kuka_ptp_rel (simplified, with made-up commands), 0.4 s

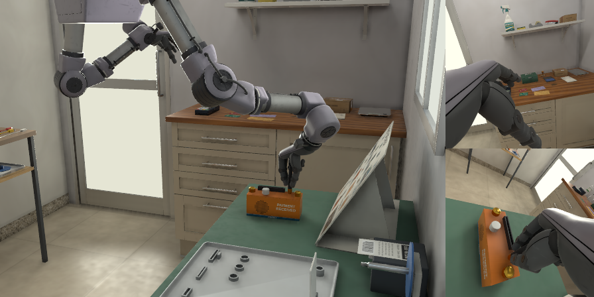R joints 14 23 66 59 -89 -103, 411 -360 107, 0 1 -100, 0 100 1, 6, tips 15 35 125, 21 56 126, 5 57 126, -11 40 66, -27 37 59. L joints -15 9 140 -18 -62 56, 438 333 452, 62 -12 -77, -64 -65 -41, 96, tips 15 13 123, 26 -106 124, 5 -107 125, -16 -106 122, -40 -102 103. Torso joints 711. Base. Camera -487 -1280 550, 56 79 -26, 81 -58 -1

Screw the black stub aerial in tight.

R: PTP_REL {A1 -0.12, A2 -0.25, A3 -0.47, A4 -0.14, A5 0.66, A6 -0.01}
R: GRIP(0.0)
R: SET_thumb({thumb_x 1.1, thumb_y 14.5, thumb_z -5.6})
R: SET_index({index_x -1.0, index_y -5.9, index_z -1.9})
R: SET_middle({middle_x 0.0, middle_y -6.3, middle_z -1.9})
R: SET_ring({ring_x 0.1, ring_y -0.5, ring_z -4.8})
R: SET_little({little_x 0.4, little_y -0.2, little_z -2.3})
L: PTP_REL {A1 -0.06, A2 0.24, A3 0.01, A4 0.03, A5 -0.01, A6 0.20}
